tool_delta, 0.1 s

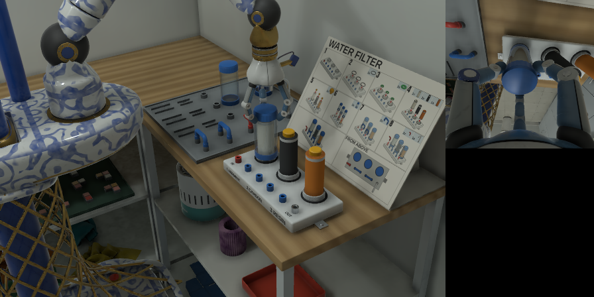R 71 622 1178, 0 100 0, 9 0 -100, 53, tips 0 -34 147, 30 16 146, -31 18 146. Base. Camera 782, -3 52 85, 100 6 0

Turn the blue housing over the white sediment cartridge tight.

R498502501499499554485t500514496i482494494m515489495 B500500500
